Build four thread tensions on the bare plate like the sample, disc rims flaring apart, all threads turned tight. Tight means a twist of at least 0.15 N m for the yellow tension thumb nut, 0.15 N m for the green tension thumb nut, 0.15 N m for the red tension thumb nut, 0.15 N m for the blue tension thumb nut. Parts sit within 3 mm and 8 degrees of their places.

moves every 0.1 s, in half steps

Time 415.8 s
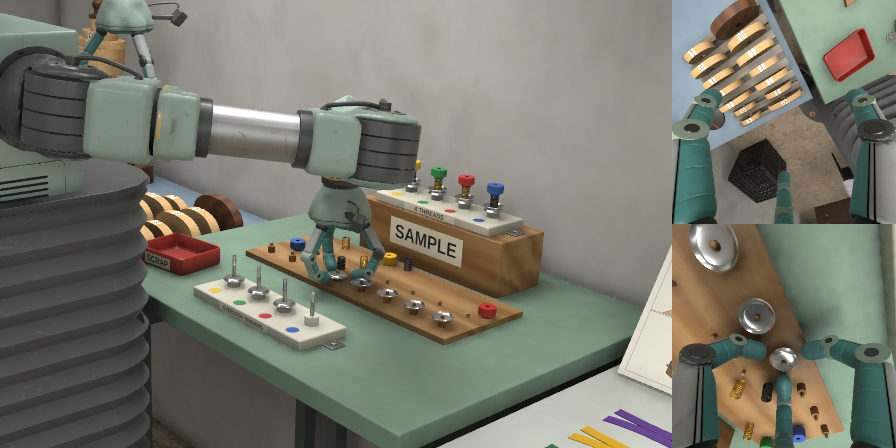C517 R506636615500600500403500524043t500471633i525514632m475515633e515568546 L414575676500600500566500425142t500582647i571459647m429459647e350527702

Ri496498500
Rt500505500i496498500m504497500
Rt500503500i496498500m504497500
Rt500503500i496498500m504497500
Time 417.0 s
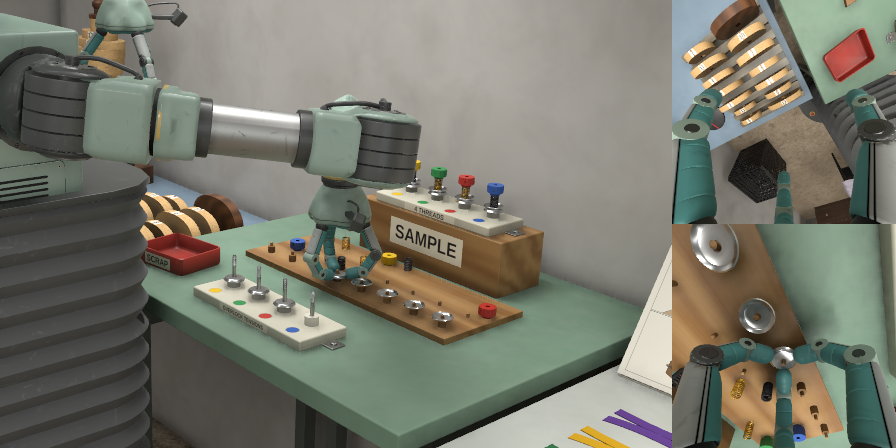C517 R506636615500600500403500524024t500479632i517510632m484509632e515568546 L414575676500600500566500425142t500582647i571459647m429459647e350527702

R498470500
R499454496
R495434475502502500500
R489420447502504500500
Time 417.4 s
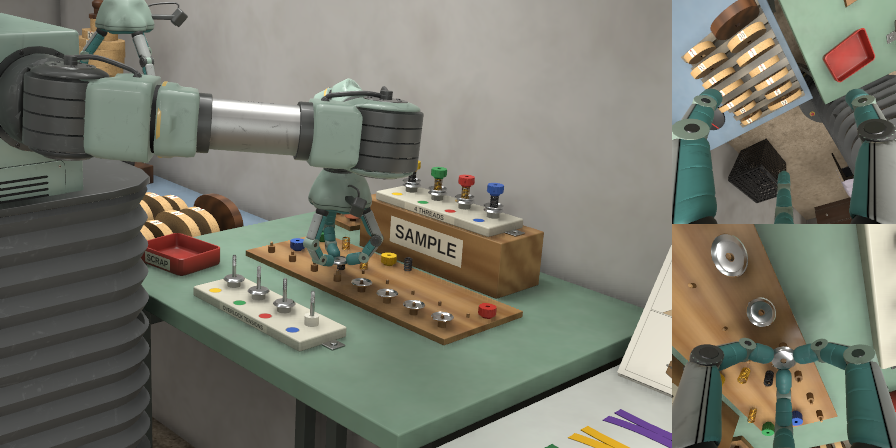C517 R506630615500600500403500524024t500479632i517510632m484509633e515565545 L415575676500600500566500425142t500582647i571459647m429459647e350527702

R483426417500506502500
R477440394500506502500
R473460379500506502500
R473474373500506500500
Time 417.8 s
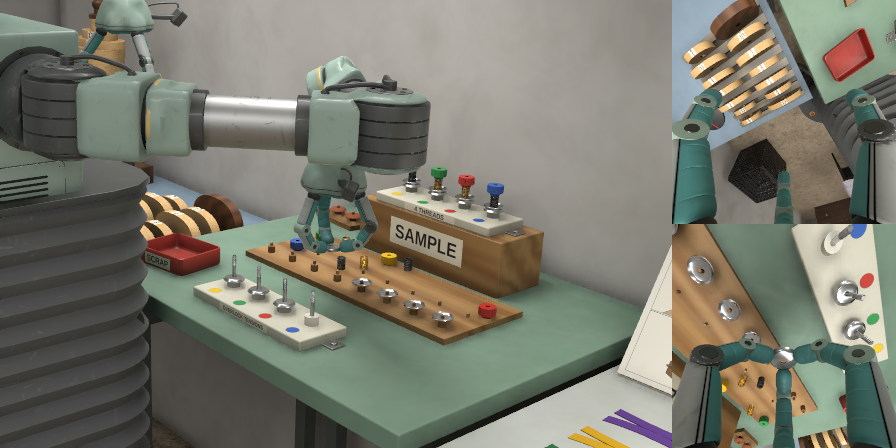C517 R503619597500600501404500528023t500479632i517510632m484509633e516559530 L414575675500600500566500425142t500582647i571459647m429459647e350527702

R473486371500506500500
R473496373498506500500
R472508375498506500500
R473520383498506500500i497497498m504498497
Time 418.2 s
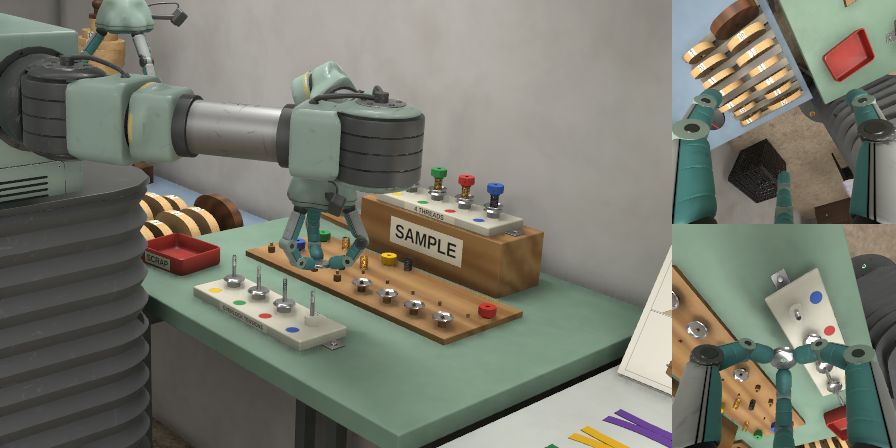C517 R499619576500600500405500531023t500479632i517510632m484509633e512559509 L415575675500600500566500425142t500582647i571459647m429459647e350527702

R479524415
R488524453
R495516483
hold
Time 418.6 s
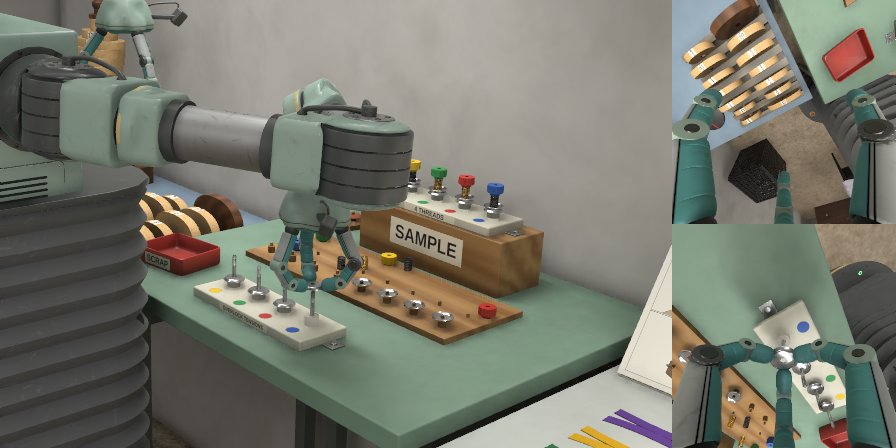C517 R497623568500600500405500532023t500479632i517509632m484509632e509561499 L415575675500600500566500425142t500582647i571459647m429459647e350527702

hold
hold
hold
hold
hold
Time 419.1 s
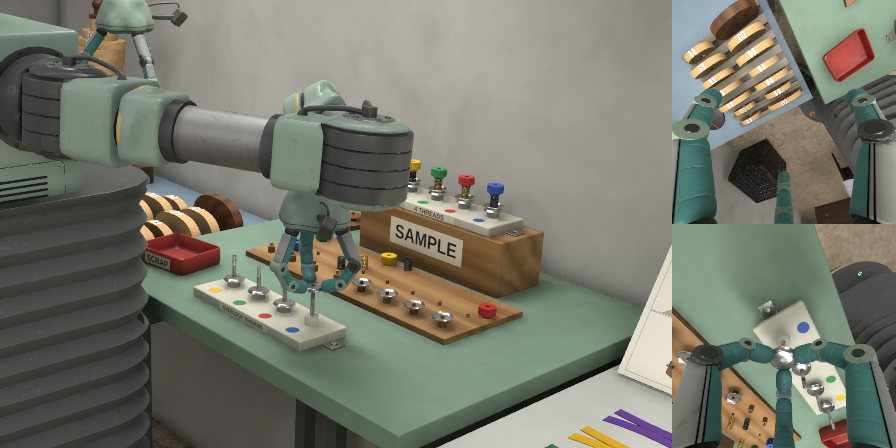C517 R497623568500600500405500532023t500479632i517509632m484509632e509561499 L415575675500600500566500425142t500582647i571459647m429459647e350527702

R498498502
hold
hold
hold
R498502502
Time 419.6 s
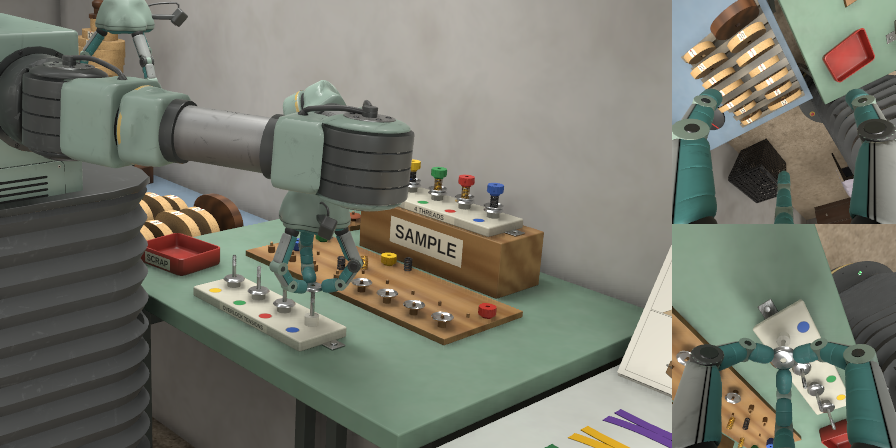C517 R497623568500600500405500532023t500479632i517509632m484509632e509561499 L415575675500600500566500425142t500582647i571459647m429459647e350527702

R498508502
R498512500
R498514500
R498510500
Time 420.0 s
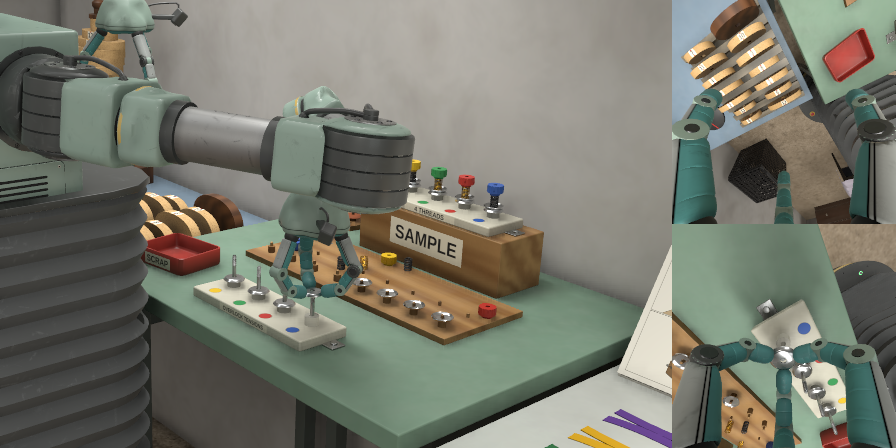C517 R497625568500600500405500532023t500479632i517509632m484509632e509562499 L415575675500600500566500425142t500582647i571459647m429459647e350527702

hold
hold
hold
hold
R498508502488500498500
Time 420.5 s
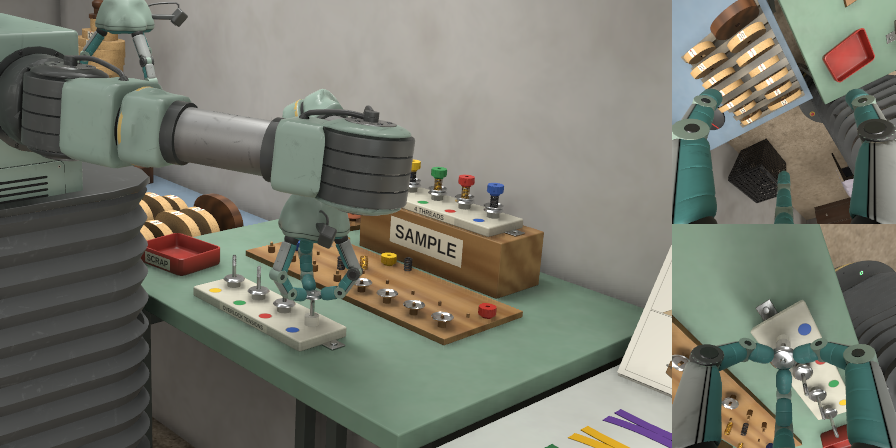C517 R497626568500600500405500532023t500479632i517509632m484509632e509562499 L415575675500600500566500425142t500582647i571459647m429459647e350527702

R497516506476500496500
R497518506476500496500
R497514504
R498506498i495498497m502498499
